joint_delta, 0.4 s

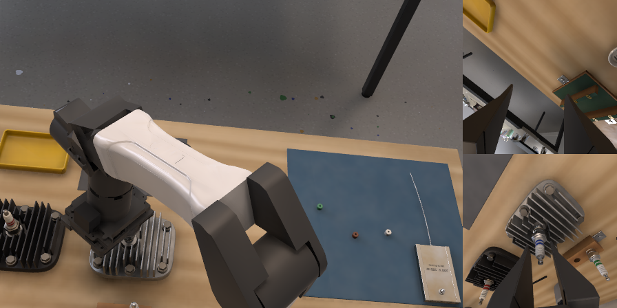R joints 49 0 113 68 81 -97, 249 -112 78, -13 8 -99, -56 -83 1, 30. L joints -17 -17 123 48 72 15, 328 316 120, 49 -17 -85, -36 85 -38, 75. Camera -124 -212 832, 57 -5 -82, 9 -99 12

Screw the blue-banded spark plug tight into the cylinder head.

R555462550485594320500
